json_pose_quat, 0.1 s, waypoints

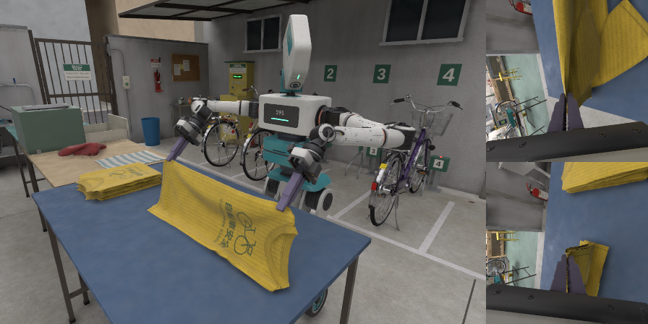R 614 -216 206, 71 -1 -71, -71 1 -71, 4. L 620 380 202, 71 -1 -70, -70 0 -71, 4. Base. Camera 1197 789 567, -68 -67 -31, -70 71 1
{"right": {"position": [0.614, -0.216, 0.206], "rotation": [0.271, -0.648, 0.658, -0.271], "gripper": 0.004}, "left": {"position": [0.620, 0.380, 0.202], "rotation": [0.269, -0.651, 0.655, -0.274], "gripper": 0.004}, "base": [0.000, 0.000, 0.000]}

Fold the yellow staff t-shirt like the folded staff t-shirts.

{"right": {"position": [0.590, -0.217, 0.181], "rotation": [0.267, -0.650, 0.659, -0.269], "gripper": 0.000}, "left": {"position": [0.596, 0.381, 0.178], "rotation": [0.267, -0.652, 0.657, -0.269], "gripper": 0.000}, "base": [0.000, 0.000, -0.001]}
